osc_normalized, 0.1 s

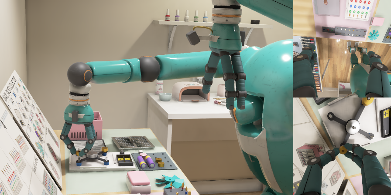R 641 -109 60, 1 -1 -100, -93 37 -1, 10, tips 0 -14 144, 12 14 146, -12 13 146. L 383 302 318, 0 0 -100, 0 -100 0, 126, tips 0 75 145, 12 -74 147, -12 -74 147. Base. Camera 746 1070 481, -25 -95 -21, -97 25 4

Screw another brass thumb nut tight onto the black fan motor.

[-0.001, -0.003, -0.016, 0.000, 0.000, 0.000, 1.00, 0.000, 0.000, 0.000, 0.000, 0.000, 0.000, 0.000, 0.000, 0.000, 0.000, 0.000, 0.000, 0.000, 0.000, 0.000, -1.00, 0.000, 0.000, 0.000, 0.000, 0.000, 0.000, 0.000, 0.000, 0.000, 0.000, 0.000, 0.000]
